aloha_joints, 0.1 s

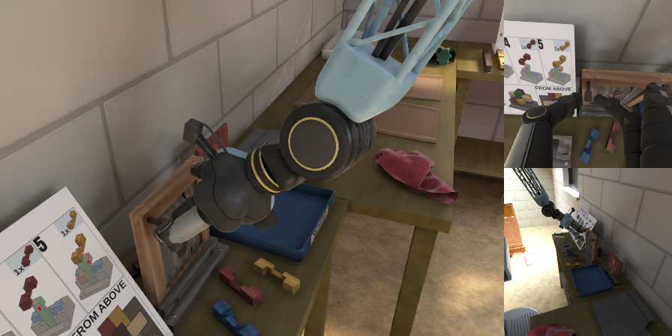R joints -42 21 -21 136 45 -26 74, 675 147 217, 76 -11 -64, -14 -99 0, 20, tips 0 -23 175, 30 107 171, 0 21 177, -30 111 168. Torso joints 497. Camera 437 589 603, 22 -82 -52, -97 -25 -1
[-0.734, 0.358, -0.360, 2.365, 0.789, -0.450, 1.291, 0.13, 0.000, -0.023, 0.175, 0.030, 0.107, 0.171, 0.000, 0.021, 0.177, -0.030, 0.111, 0.168, 0.497]

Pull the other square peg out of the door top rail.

[-0.735, 0.355, -0.361, 2.367, 0.791, -0.450, 1.289, 0.16, 0.000, -0.024, 0.176, 0.030, 0.120, 0.161, 0.000, 0.022, 0.177, -0.030, 0.123, 0.159, 0.497]
